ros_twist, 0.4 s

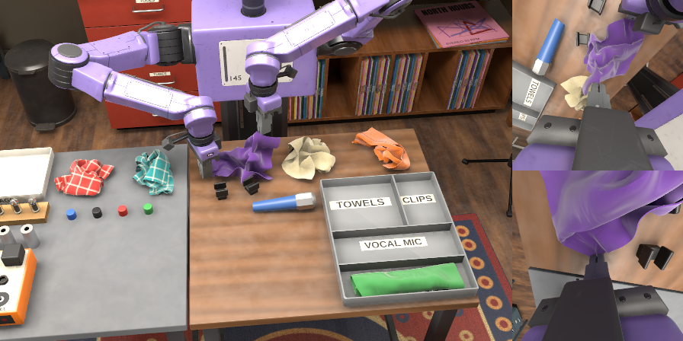R 338 -157 14, 0 0 -100, 92 40 0, 2. L 330 2 152, 0 0 -100, -91 -41 0, 1. Base. Camera 1461 -80 1177, -69 4 -72, 8 100 -2

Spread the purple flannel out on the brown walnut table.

right_twist: {linear: {x: -0.001, y: 0.000, z: 0.014}, angular: {x: 0.00, y: 0.00, z: -0.01}}
right_gripper: {position: 0.003}
left_twist: {linear: {x: 0.001, y: 0.002, z: 0.006}, angular: {x: 0.00, y: 0.00, z: 0.00}}
left_gripper: {position: 0.002}
cmd_vel: {linear: {x: 0.000, y: 0.000}, angular: {z: 0.000}}
